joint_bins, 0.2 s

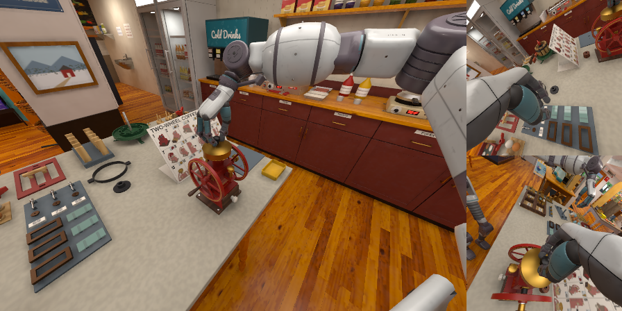R joints 143 48 -114 98 140 -68 -65, 668 -156 316, -2 -3 -100, -22 98 -2, 15, tips 21 40 152, 33 75 154, 8 75 154. L joints 110 80 -67 108 96 -69 -3, 662 424 337, 0 0 -100, -85 53 0, 13, tips 22 -41 154, 34 -75 155, 9 -75 155. Torso joints 449. Base. Head -22 37. Camera 212 -33 599, 74 -30 -61, -38 -93 0

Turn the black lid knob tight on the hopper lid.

148 136 107 151 103 171 202 0 127 126 129 128 129 128 129 129 129 128 128 128 128 128 128 128 29 128 128 128 128 128 128 128 128 128 128 128 128 128 128 128
